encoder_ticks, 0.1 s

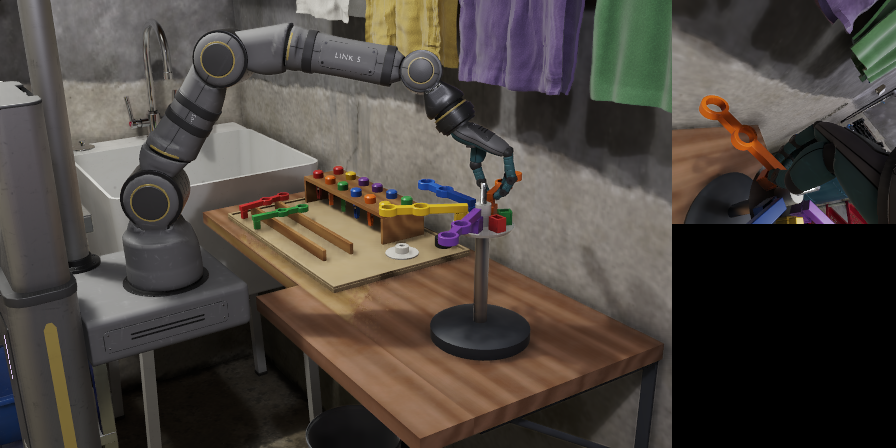R joints 29 24 -11 77 -10 42 27, 490 -360 239, 5 -1 -100, 51 -86 4, 7, tips 13 29 104, 17 49 105, 3 49 105. Torso joints 502. Base. Camera -320 -1281 632, 46 82 -34, 86 -51 -3
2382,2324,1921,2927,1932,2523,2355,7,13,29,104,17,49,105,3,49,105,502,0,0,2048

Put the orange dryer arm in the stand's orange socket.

2381,2324,1920,2934,1931,2515,2357,0,13,38,101,17,43,103,3,46,103,502,0,0,2048
